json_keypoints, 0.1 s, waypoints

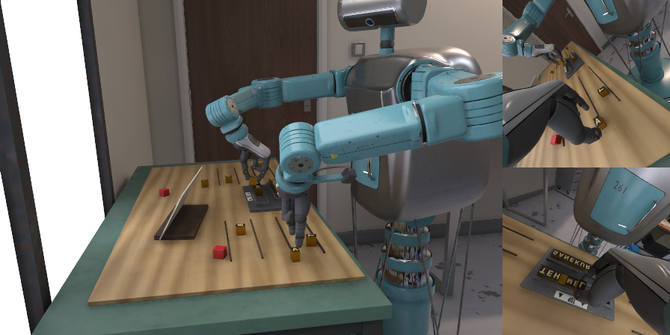R 450 -49 79, 10 -27 -96, -97 17 -15, 9, tips 15 29 124, 16 60 125, 7 45 63. L 420 361 65, 1 0 -100, -1 100 0, 27, tips 15 -18 124, 15 -75 125, 6 -43 74. Base. Camera 587 1141 401, -10 -97 -24, -99 12 -4
{"right": {"points": [438.1, -16.5, 194.3, 464.6, -51.2, 81.6, 436.2, -46.1, 77.1], "thumb": [15.5, 28.5, 124.2], "index": [16.1, 60.3, 125.3], "middle": [6.7, 45.3, 62.8]}, "left": {"points": [419.8, 362.1, 185.2, 420.2, 384.9, 65.0, 420.7, 338.1, 65.3], "thumb": [15.4, -17.6, 124.0], "index": [15.4, -75.4, 125.4], "middle": [6.0, -43.3, 73.8]}, "base": [0.0, 0.0, 0.000]}

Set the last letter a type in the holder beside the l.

{"right": {"points": [429.3, -9.3, 192.3, 453.9, -41.0, 78.8, 434.2, -39.1, 75.7], "thumb": [16.8, 40.7, 121.2], "index": [17.8, 48.2, 121.4], "middle": [6.7, 45.3, 63.2]}, "left": {"points": [420.3, 362.2, 184.9, 420.6, 385.8, 64.9, 421.0, 338.8, 64.9], "thumb": [15.5, -17.2, 124.0], "index": [15.4, -75.3, 125.3], "middle": [5.9, -43.6, 73.6]}, "base": [-0.1, -0.5, 0.000]}
